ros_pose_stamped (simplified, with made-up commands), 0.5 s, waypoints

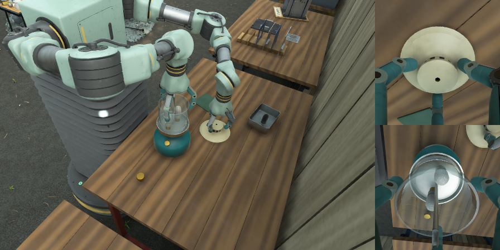R 416 -22 207, 0 0 -100, 93 -37 0, 105, tips 0 -62 147, 52 30 146, -52 30 146. L 544 132 44, 0 0 -100, -21 -98 0, 66, tips 0 41 147, 35 -20 147, -36 -21 147. Base. Camera 707 -573 790, -26 63 -73, 88 46 7
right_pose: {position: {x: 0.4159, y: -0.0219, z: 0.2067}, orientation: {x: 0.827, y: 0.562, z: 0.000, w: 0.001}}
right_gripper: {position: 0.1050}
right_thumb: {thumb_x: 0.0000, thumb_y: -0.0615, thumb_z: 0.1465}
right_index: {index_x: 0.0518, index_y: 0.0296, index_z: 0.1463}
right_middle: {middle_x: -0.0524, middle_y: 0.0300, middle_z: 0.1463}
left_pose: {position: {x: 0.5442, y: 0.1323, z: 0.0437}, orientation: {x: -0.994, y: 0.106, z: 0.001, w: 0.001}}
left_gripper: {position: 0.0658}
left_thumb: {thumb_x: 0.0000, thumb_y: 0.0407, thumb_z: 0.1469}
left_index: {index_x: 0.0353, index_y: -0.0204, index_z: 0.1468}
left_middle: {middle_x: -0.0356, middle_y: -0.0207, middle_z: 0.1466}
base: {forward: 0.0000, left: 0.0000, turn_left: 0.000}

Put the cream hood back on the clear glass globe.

right_pose: {position: {x: 0.4161, y: -0.0218, z: 0.2058}, orientation: {x: 0.827, y: 0.562, z: 0.001, w: 0.000}}
right_gripper: {position: 0.1223}
right_thumb: {thumb_x: 0.0000, thumb_y: -0.0695, thumb_z: 0.1466}
right_index: {index_x: 0.0602, index_y: 0.0345, index_z: 0.1463}
right_middle: {middle_x: -0.0601, middle_y: 0.0347, middle_z: 0.1463}
left_pose: {position: {x: 0.5443, y: 0.1324, z: 0.0437}, orientation: {x: -0.994, y: 0.106, z: 0.001, w: 0.001}}
left_gripper: {position: 0.0422}
left_thumb: {thumb_x: 0.0000, thumb_y: 0.0346, thumb_z: 0.1465}
left_index: {index_x: 0.0290, index_y: -0.0168, index_z: 0.1468}
left_middle: {middle_x: -0.0294, middle_y: -0.0172, middle_z: 0.1458}
base: {forward: 0.0001, left: -0.0002, turn_left: 0.000}
